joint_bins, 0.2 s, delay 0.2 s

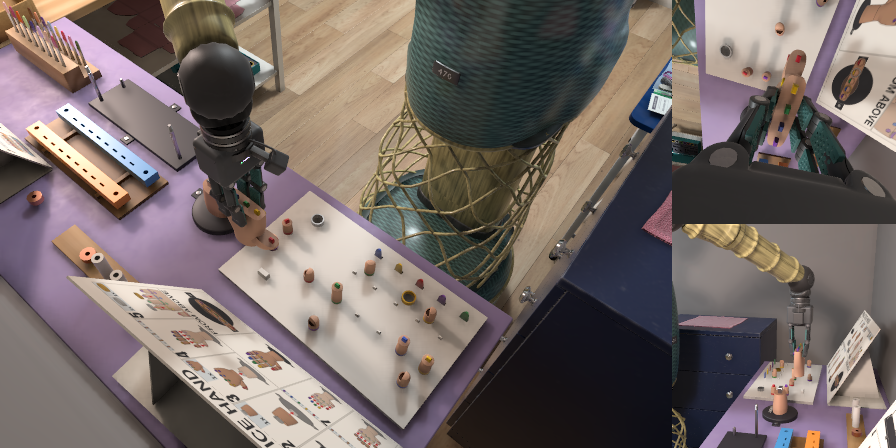R joints 130 27 54 107 -59 -68 -29, 687 -42 998, 1 0 -100, 100 3 1, 27. Torso joints 554. Camera 952 375 1628, -44 -37 -82, -67 74 2

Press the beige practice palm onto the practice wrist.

134 144 124 136 125 123 121 1 128
